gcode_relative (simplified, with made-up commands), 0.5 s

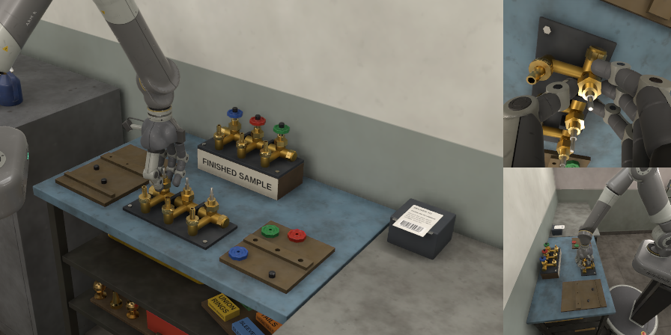R 472 207 74, 0 1 -100, 59 81 1, 26, tips 0 -23 175, 30 13 176, 0 27 179, -30 14 175. Base. Camera 324 -1283 917, 22 85 -48, 97 -24 2

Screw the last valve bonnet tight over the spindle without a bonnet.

G91 G1 X-1.0 Y2.5 Z-0.2 A0.0 B0.0 C-58.3 S11.8
